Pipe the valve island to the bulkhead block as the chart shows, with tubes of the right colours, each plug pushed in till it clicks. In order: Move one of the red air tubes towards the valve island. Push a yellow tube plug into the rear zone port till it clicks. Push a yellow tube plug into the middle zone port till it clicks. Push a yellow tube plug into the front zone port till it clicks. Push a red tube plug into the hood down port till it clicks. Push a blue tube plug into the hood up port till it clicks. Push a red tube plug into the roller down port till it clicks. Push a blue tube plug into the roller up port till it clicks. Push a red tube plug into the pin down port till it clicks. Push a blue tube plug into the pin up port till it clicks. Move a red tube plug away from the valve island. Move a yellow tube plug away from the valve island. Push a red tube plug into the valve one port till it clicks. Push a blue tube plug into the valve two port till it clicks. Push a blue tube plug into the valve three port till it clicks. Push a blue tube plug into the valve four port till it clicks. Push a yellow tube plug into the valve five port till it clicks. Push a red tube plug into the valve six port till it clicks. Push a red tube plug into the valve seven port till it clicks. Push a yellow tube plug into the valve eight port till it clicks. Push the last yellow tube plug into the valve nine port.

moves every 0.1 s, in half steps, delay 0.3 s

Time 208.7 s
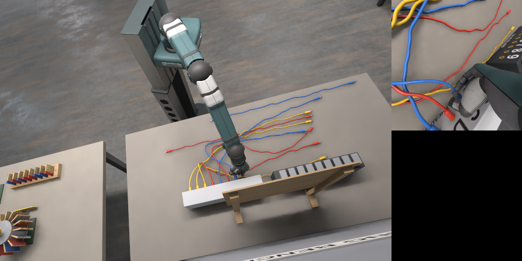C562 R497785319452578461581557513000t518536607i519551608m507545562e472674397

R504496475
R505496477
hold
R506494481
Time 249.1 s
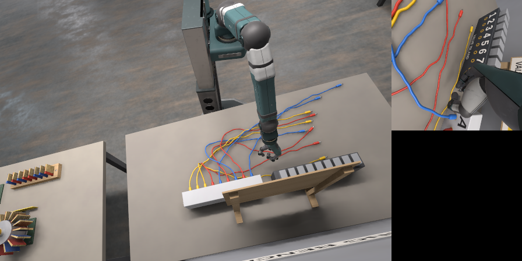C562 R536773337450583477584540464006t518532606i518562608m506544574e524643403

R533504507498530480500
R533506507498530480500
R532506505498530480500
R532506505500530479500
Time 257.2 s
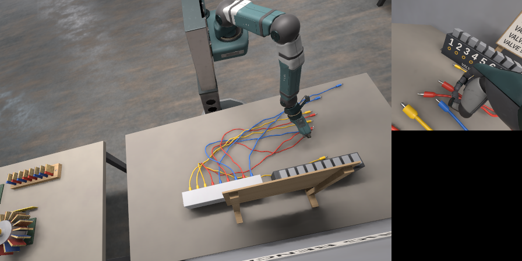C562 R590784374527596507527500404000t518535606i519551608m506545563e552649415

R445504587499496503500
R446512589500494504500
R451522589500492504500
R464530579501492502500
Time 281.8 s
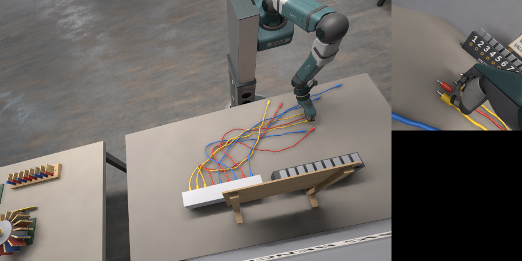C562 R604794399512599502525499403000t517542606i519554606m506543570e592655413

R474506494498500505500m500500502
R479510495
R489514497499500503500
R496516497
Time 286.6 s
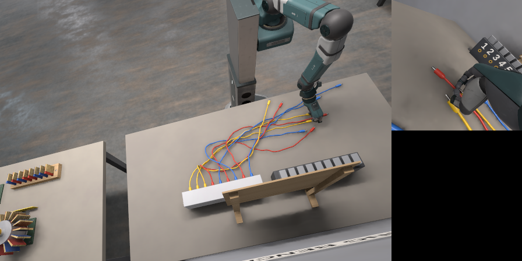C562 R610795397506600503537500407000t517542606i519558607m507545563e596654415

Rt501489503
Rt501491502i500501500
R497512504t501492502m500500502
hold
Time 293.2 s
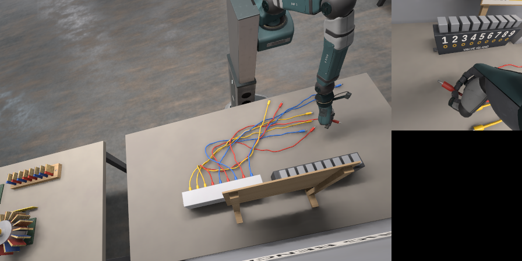C562 R623775381556582513456543422000t518536607i519552608m507546563e592637421

R500508479515534494500
R502508478516534496500
R502510478516534496500
R501516477514536497500
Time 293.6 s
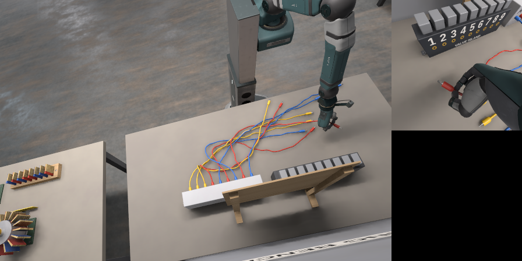C562 R623776376563577507440554441000t518536607i519552608m507546563e592638420

R503522473514536497500
R505530468512536498500
R507532459511532499500
R508528448506520499500
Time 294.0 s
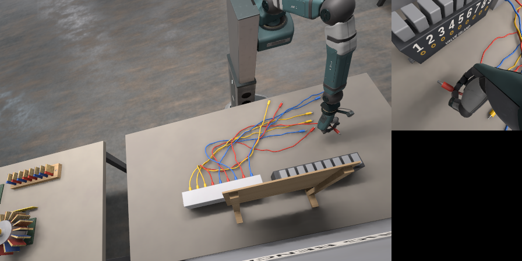C562 R624778371566575499430562465000t518536607i519552608m507546563e593642418

R509522442503510501500
R508514448t501510494i502490494
R506506458500504500500t501511494
R506502469t500508496i501492496
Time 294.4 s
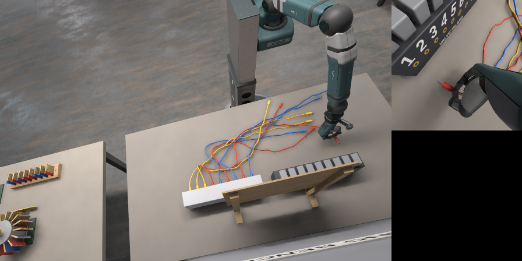C562 R626785362566574490425565486000t518536607i519552608m507546563e593651415

R503502480
R501500490
Ri502492495
hold
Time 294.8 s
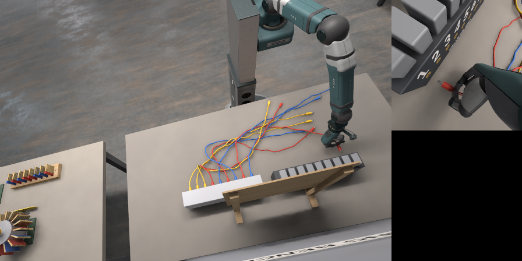C562 R627787353566575489425565489000t518536607i519552608m507546563e593658413

R500500500
hold
hold
R501498497500504500500
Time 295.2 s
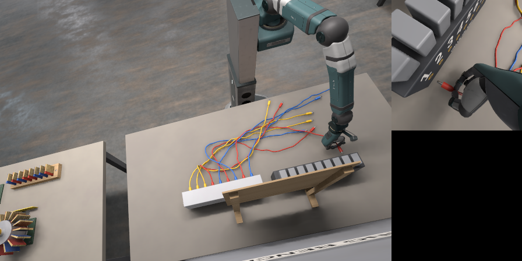C562 R627787351566575489425565488000t519536607i521552609m507546563e593659413

R501496493502506499500
R503496489502508499500
R503494489503510501500
R502496492503508501500
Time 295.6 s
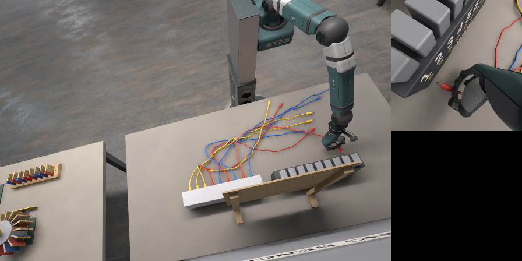C562 R627787351566574488425565489000t519536607i522552608m507546563e593659413

R501496493502506499500
R501498493
R501498490
R502500492
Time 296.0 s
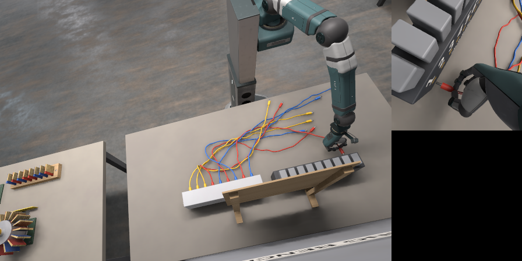C562 R628786349565574486424565495000t519536607i522552608m507546563e593660413

R502500492
R502500492
R502500492500500500500
Rt500509495i499491495
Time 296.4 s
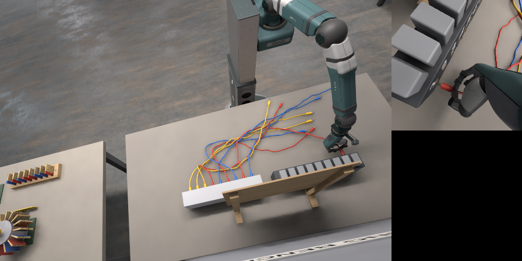C562 R628786347565574485424565496000t519536607i522552608m507546563e593661412

R502498495t500511494i499490494
Rt500512493i500488492
Rt501514492i503487491
Rt502517490i503484489
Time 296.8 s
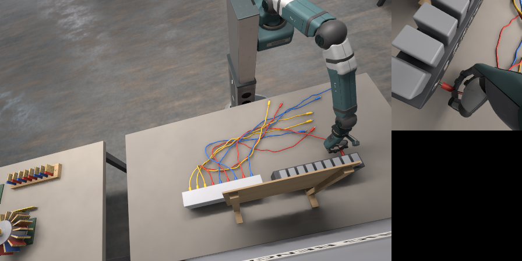C562 R628786346565575485424565496000t519536607i521552608m507546563e593662412

R502500492t502520487i504482486
R502500487i504481486
R503500485
R505498484t502520487
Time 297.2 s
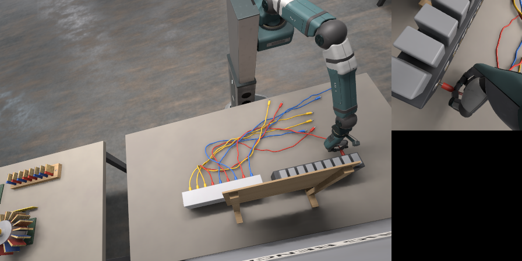C562 R628785346565575485424565496000t518536607i519552608m507546563e593662412

R505496479
R504496475
R504496475
R505496477
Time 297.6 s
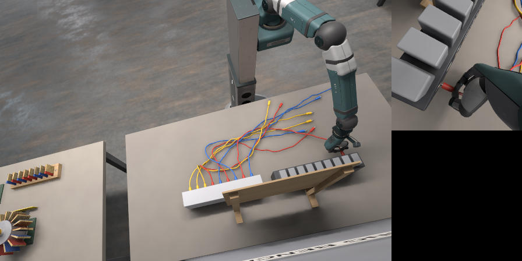C562 R629786345565575485424565496000t518537607i519552608m507546562e593664412

hold
hold
R505498484
R503500494
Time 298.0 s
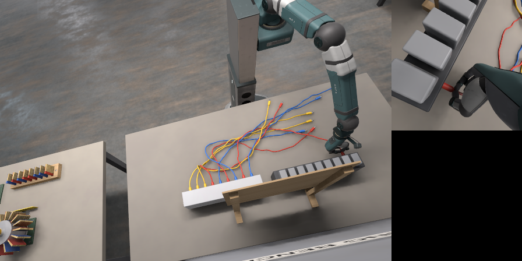C562 R629785343565575486424565496000t517537607i519552608m507546562e592665411

R501500502
R499500510
R499500510
hold
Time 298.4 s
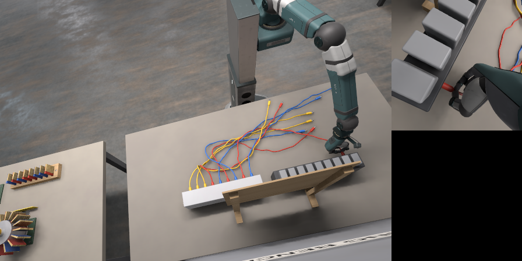C562 R629785344565574485424565496000t518537607i519552608m507546562e592664412

R499502507t502521486
hold
Rt502520487
Rt502515490i503488490m500499503
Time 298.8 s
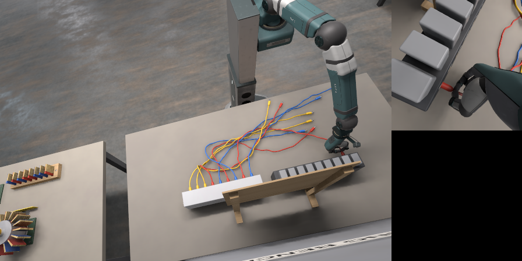C562 R629785344565574485424565496000t518537607i519552608m507546562e592663412

Rt500504496i500500496m499499506
Rt500496499i499509499m499499509
R497502506t500495500i499510500m500499505
Rt499494501i499509501m500500502
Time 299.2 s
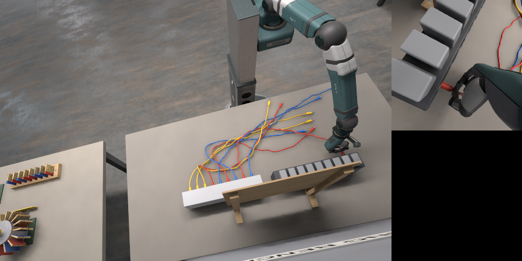C562 R629785344565574485424565496000t518537607i519552608m507545564e593663412

Rt499497501i499504501m500500502
Ri499500500
R500498500t500501500i500499500m500500502
R492490502m500500502
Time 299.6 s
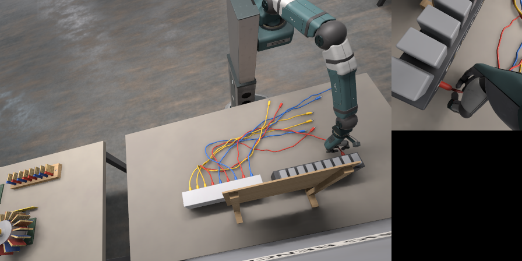C562 R629785345565575485424565496007t518532606i518563608m506544570e593663412

R484478504i500499500
R474468510498494501500m500500502
R465462515494486501500
R462464518490476503500
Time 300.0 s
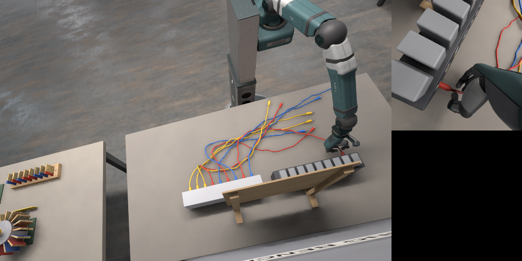C562 R627784345565575485424565496006t517532607i518563608m506544573e592662412

R465470519489470504500
R469480519489468504500
R474488519489466506500
R475494521488466507500
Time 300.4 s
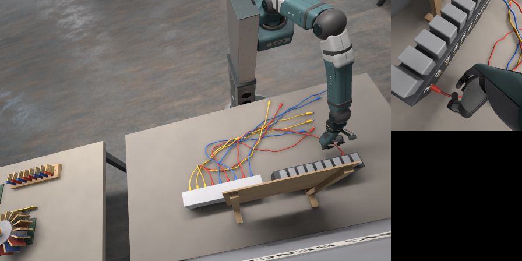C562 R620777349566575490425564483005t518532607i518562608m506544574e588651413

R474498519488468507500
R472500520488468507500
R473502522488468507500
R473504522487468509500
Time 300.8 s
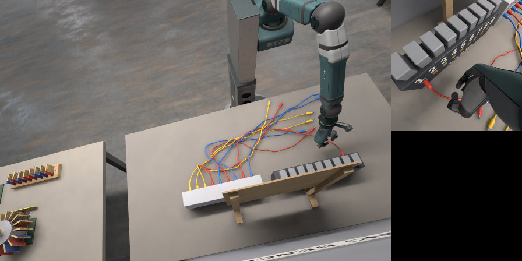C562 R614774353564577499430558459005t518532607i518562608m506544574e585645414

R471506523487468509500
R470506521487470509500
R472506520488470511500
R473506522488468511500
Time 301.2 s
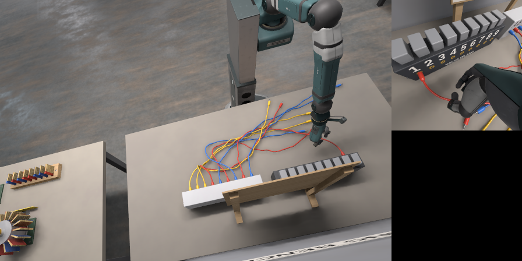C562 R608775358558581506439549438005t518532607i518562608m506544574e582642414

R471506523486468512500
R470506521486470512500
R472508520487470514500
R473508522487470514500
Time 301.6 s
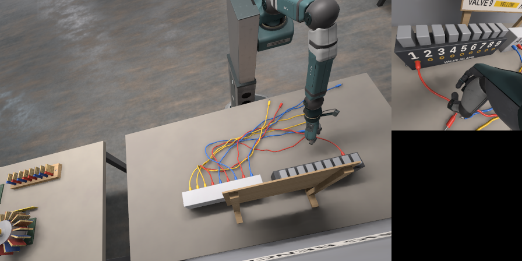C562 R602777363549586511452537421005t518532607i518562608m506544574e579640414

R471508523487472514500
R471508523486472517500
R471508523486472517500
R473508522486472517500
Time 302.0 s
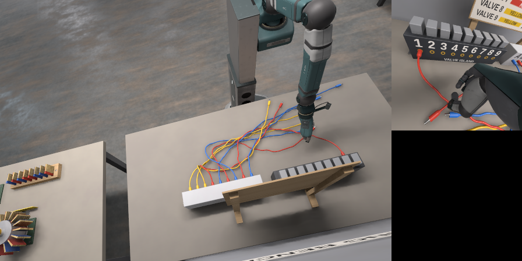C562 R595778367537592511468524408005t518532607i518562608m506544574e576640414

R473510522487472518500
R473510522487472518500
R472508520487474518500
R476508518489478517500
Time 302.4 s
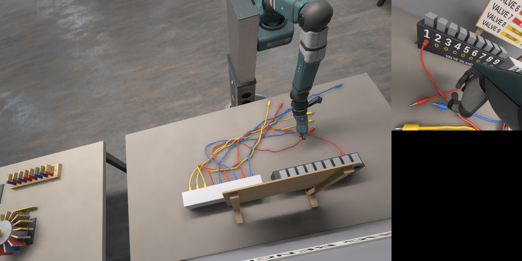C562 R588780372523597508486512402005t518532607i518562608m506544574e574640413

R481506515492482514500
R488506511494488510500
R492504507497494506500
R496502505499498503500
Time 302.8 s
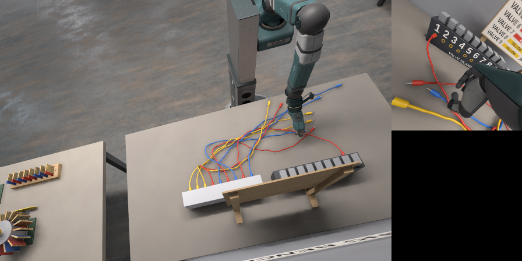C562 R582782376510600503503502400005t518532607i518562608m506544574e571642412

R498500501
R500500500500500500500
hold
R503500501t500497500i500502500
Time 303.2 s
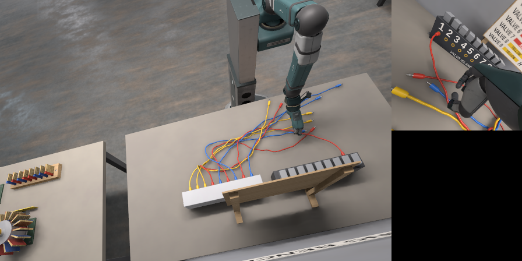C562 R581783377506600501508500400005t518532607i518562608m506544574e571643411

R514506501499500498500
R527516503500500496500
R541526505501500493500
R548530504500500491500
R543532504500500491500
R532530505501502493500
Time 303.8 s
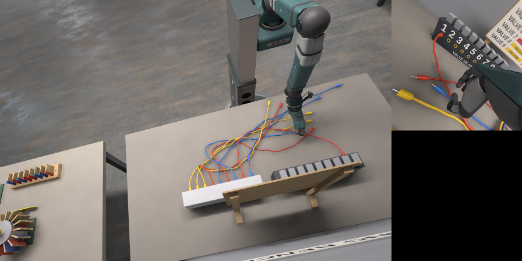C562 R585785377508600501508500400009t517530606i518564608m506544574e573644411

R518528504
R507524501
R503520501
R500516500
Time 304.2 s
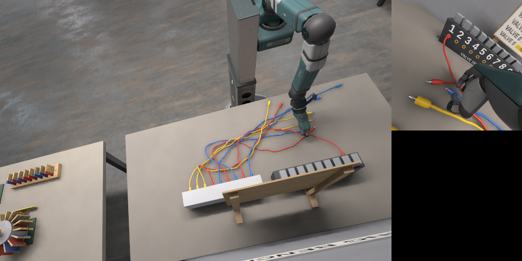C562 R593792378514599501508500400009t517530606i518564608m506544574e579651410

R501512502
R501510502
R496508500501500502500
R492508498i499501501
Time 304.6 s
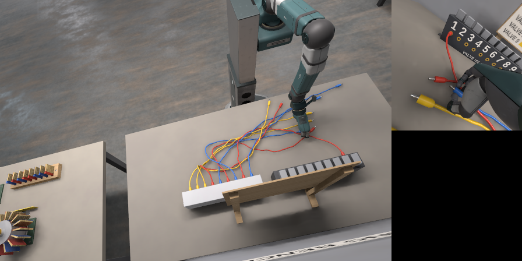C562 R593796378514599501507500400009t517530606i518564607m506544574e580656409

R487506498502500504500
R481506499502500504500
R478506501502500504500i499503502
R476504502502500504500
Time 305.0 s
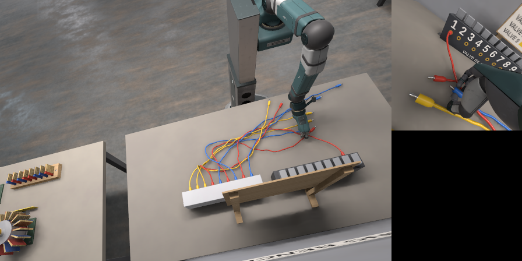C562 R593796378513599500508499400008t518530607i518562606m506544574e579657408

R476506502502500504500i499502503
R478504501502500504500
R481502503
R489502504503502501500t500505500i499500500
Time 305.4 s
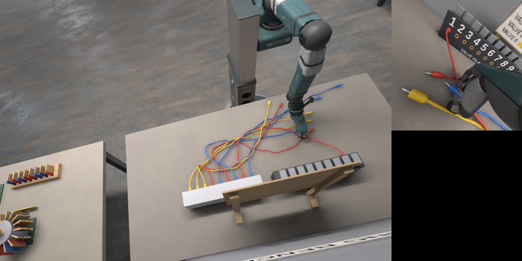C562 R589796377510599500508499400010t518530607i518566608m506544574e577656408

R493502504t500503499i500496498m500500499
R495500503t500504500i501493499m500499500
Ri501494499m500499500
Ri500495499m500500501
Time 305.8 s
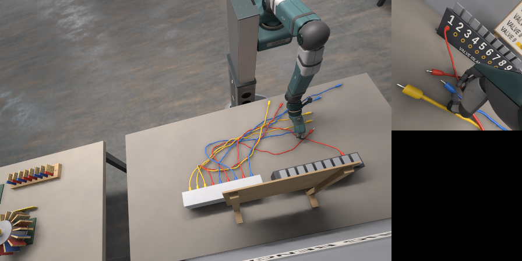C562 R587796377509600500509499400009t518532607i517567609m506544574e575656408

Ri500497499m500501500
Rt500499499i500497499m500501499
Rt500500499i500499500m500501500
Rt500501499i500497499m500500499
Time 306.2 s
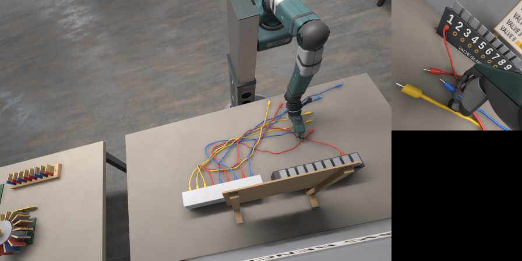C562 R586796377509600501508500400003t518534607i518561608m506543575e575656408

R500502500t500500501i500500501m500500501
Rt500502499i500497499m500500499
R500506500t500500501i500500501m500500501
hold
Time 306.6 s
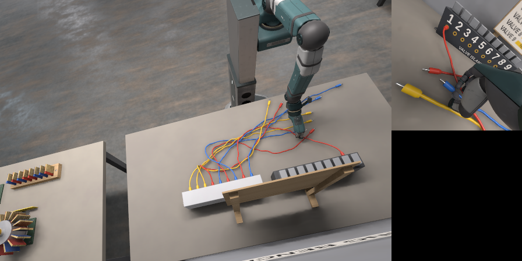C562 R586796377509600501508500400002t518535606i518559607m506544574e575656408

R499506503
R499508503i500501500
Rt500504500i500495500
hold
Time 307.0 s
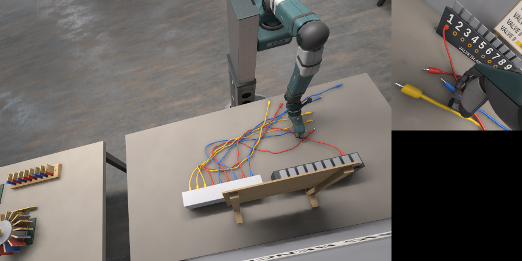C562 R586796377509600501508500400001t518535606i518559608m506544574e575656408

Rt500504500i500498501
Ri500501500
R500508504
Rt500504499
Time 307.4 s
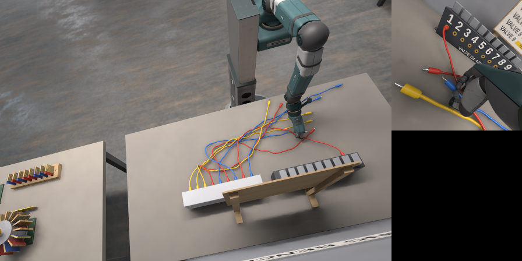C562 R586796377509600500508499400000t517537607i518557608m506544574e575656408

hold
Rt500504500
hold
Rt501504499
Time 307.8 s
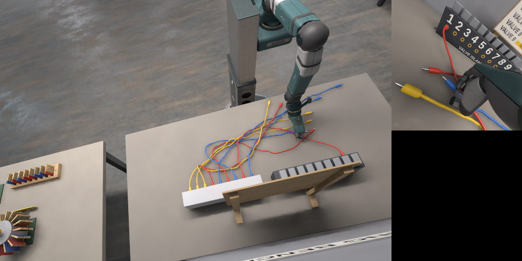C562 R586796377509600500508499400000t517539607i518558608m506544575e575656408

Rt501501499i500499500
Rt501504497i501495498m500500498
Rt501507495i501492496m500500497
Rt501508495m500500497
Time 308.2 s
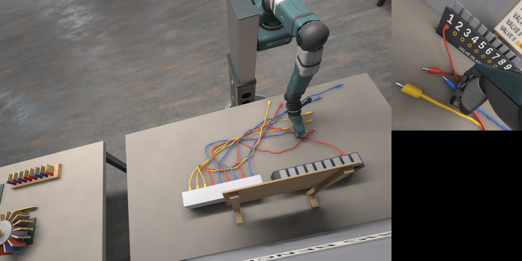C562 R586796377509600500508499400000t517541607i518559608m506544575e575656408

Rm500500497
Rm500500497
Rm500500497
Rm500500497
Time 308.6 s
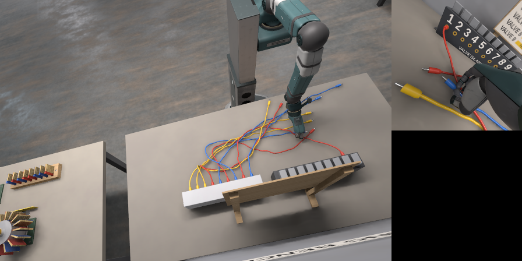C562 R586796377509600500508499400000t517542606i518558607m507544572e575656407

Rm500500497
Rm500500497
Rt502512492i502489494m500500497
Rt503516489i503485491m500500497
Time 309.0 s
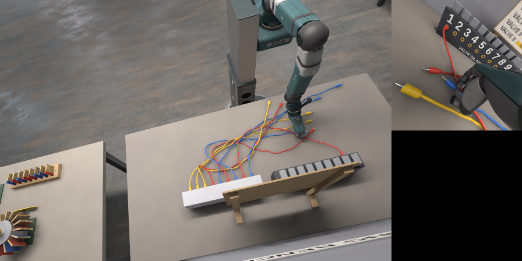C562 R586796377509600500508499400000t517542606i518558607m507544568e575656407

R499502503m500501498
R499496503m500501498
R503488501504502498500
R505478497504506495500
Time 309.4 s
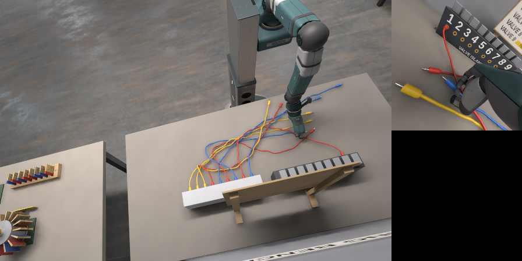C562 R586796377509600500508499400000t518542606i519557607m507544564e575656407

R508468493508510493500
R511464492510514490500
R517464489514520488500
R519466485515524485500
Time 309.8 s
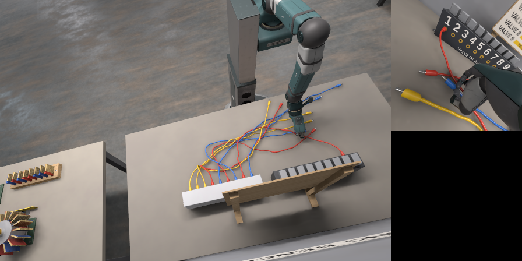C562 R587793377511599502505502400000t518542606i519557607m507545563e575653408

R520468487516526484500
R519474494516528484500
R520482498517528486500
R520486503517528486500
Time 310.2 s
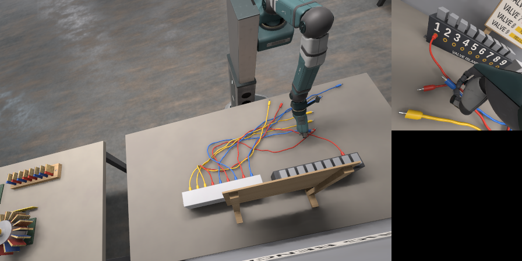C562 R591785375522597509490512401000t518542606i519557607m507545563e576645411

R520490507517528489500
R519492510517528489500
R518496513517528489500
R519498514518530490500
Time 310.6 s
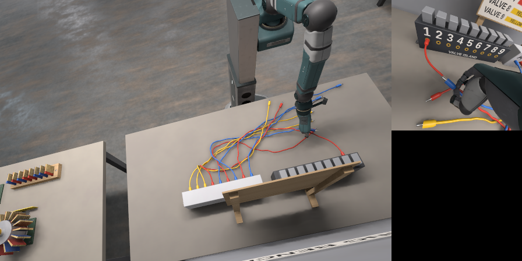C562 R596781375535592515472526408000t518542606i519557607m507545563e577641413

R519500517518530490500
R519500517517530493500
R520502516517530493500
R519502514517530493500
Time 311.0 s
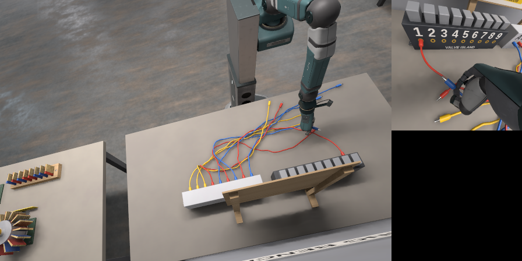C562 R600780378546587518455540420000t518542606i519557607m507545563e580639415

R519502510516530496500
R520500507516530496500
R522500502517532498500
R521500493515532499500
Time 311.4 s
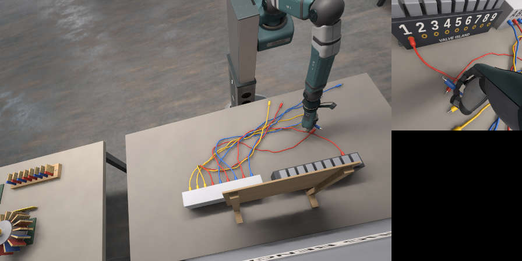C562 R605781381554582517441552438000t518542606i519557607m507545563e583639416

R523502483515532499500
R522500470513532499500
R521502452512532500500t503516489
R523506437513532502500
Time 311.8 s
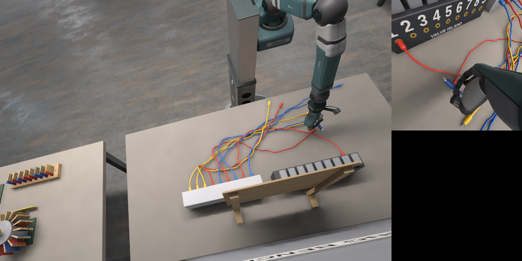C562 R609781380560579513430559459000t518542606i519557607m507545563e586639417

R522510431510526501500
R519512435505516502500
R513512445
R509510454
